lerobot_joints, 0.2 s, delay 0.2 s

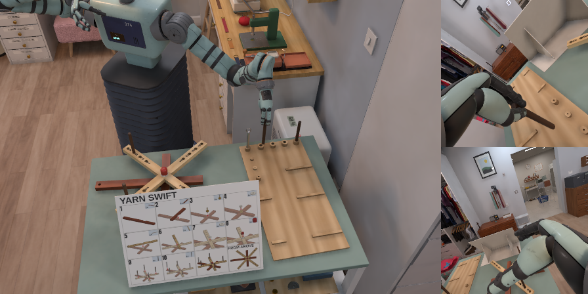R joints 109 56 -48 132 -135 73 -61, 342 72 498, -2 91 -42, 100 4 4, 81, tips 13 -10 103, 18 89 104, 3 90 105. L joints 3 52 61 96 81 -109 27, 325 697 212, 14 9 -99, -86 -48 -17, 2, tips 13 -30 104, 20 -41 105, 5 -48 105. Torso joints 253. Base. Camera 1385 941 1185, -65 -26 -72, -36 93 -1
{"right_j1.pos": 108.6, "right_j2.pos": 56.4, "right_j3.pos": -48.2, "right_j4.pos": 131.8, "right_j5.pos": -134.7, "right_j6.pos": 73.0, "right_j7.pos": -60.5, "right_grip.pos": 100, "right_thumb_x.pos": 12.6, "right_thumb_y.pos": -10.3, "right_thumb_z.pos": 103.3, "right_index_x.pos": 17.8, "right_index_y.pos": 89.0, "right_index_z.pos": 104.3, "right_middle_x.pos": 3.4, "right_middle_y.pos": 89.6, "right_middle_z.pos": 105.3, "left_j1.pos": 3.3, "left_j2.pos": 52.1, "left_j3.pos": 60.7, "left_j4.pos": 96.0, "left_j5.pos": 80.9, "left_j6.pos": -108.9, "left_j7.pos": 27.4, "left_grip.pos": 2, "left_thumb_x.pos": 13.2, "left_thumb_y.pos": -30.1, "left_thumb_z.pos": 103.8, "left_index_x.pos": 20.3, "left_index_y.pos": -40.8, "left_index_z.pos": 104.8, "left_middle_x.pos": 5.4, "left_middle_y.pos": -48.3, "left_middle_z.pos": 105.4, "t1.pos": 252.6, "forward.pos": 0.0, "left.pos": 0.0, "turn_left.pos": 0.0}

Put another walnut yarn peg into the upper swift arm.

{"right_j1.pos": 108.7, "right_j2.pos": 56.4, "right_j3.pos": -48.1, "right_j4.pos": 131.8, "right_j5.pos": -134.6, "right_j6.pos": 73.0, "right_j7.pos": -60.6, "right_grip.pos": 100, "right_thumb_x.pos": 12.6, "right_thumb_y.pos": -10.3, "right_thumb_z.pos": 103.3, "right_index_x.pos": 17.8, "right_index_y.pos": 89.0, "right_index_z.pos": 104.3, "right_middle_x.pos": 3.4, "right_middle_y.pos": 89.6, "right_middle_z.pos": 105.3, "left_j1.pos": 13.1, "left_j2.pos": 55.3, "left_j3.pos": 44.9, "left_j4.pos": 95.9, "left_j5.pos": 74.9, "left_j6.pos": -108.2, "left_j7.pos": 38.7, "left_grip.pos": 0, "left_thumb_x.pos": 13.0, "left_thumb_y.pos": -38.2, "left_thumb_z.pos": 101.0, "left_index_x.pos": 19.8, "left_index_y.pos": -39.2, "left_index_z.pos": 104.2, "left_middle_x.pos": 5.0, "left_middle_y.pos": -42.0, "left_middle_z.pos": 102.4, "t1.pos": 252.1, "forward.pos": 0.0, "left.pos": 0.0, "turn_left.pos": 0.0}
